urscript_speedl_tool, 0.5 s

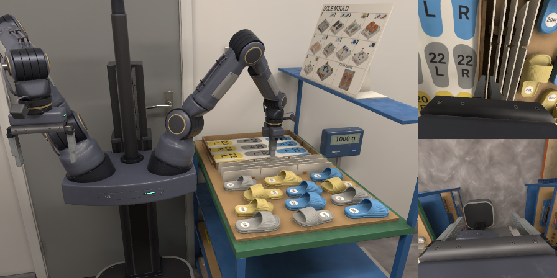R -389 336 736, 0 100 0, -98 0 -18, 110. L 260 562 1284, 0 100 0, 19 0 -98, 10. Base. Camera 642, 0 36 93, 100 0 0

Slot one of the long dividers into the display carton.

speedl(in_tool([0.000, 0.000, 0.000, 0.00, 0.00, 0.00]), a=5) # right
rq_move(0) # right
speedl(in_tool([0.001, 0.002, 0.064, 0.02, -0.01, -0.02]), a=5) # left
rq_move(232) # left
set_base([0.000, 0.000, 0.000])
